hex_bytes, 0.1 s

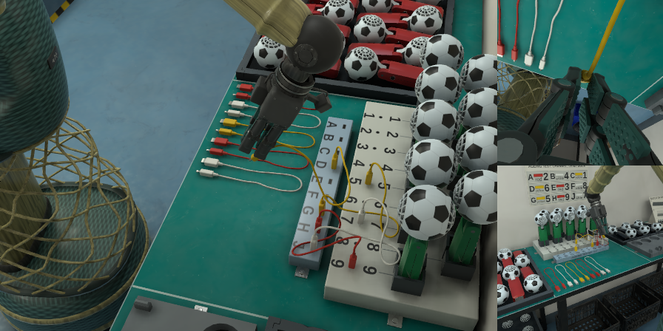R -22 707 723, -42 91 2, -16 -5 -99, 11. Camera 889, -4 73 69, 100 5 0

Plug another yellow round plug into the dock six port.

8A78037BB81D8D2818FFF
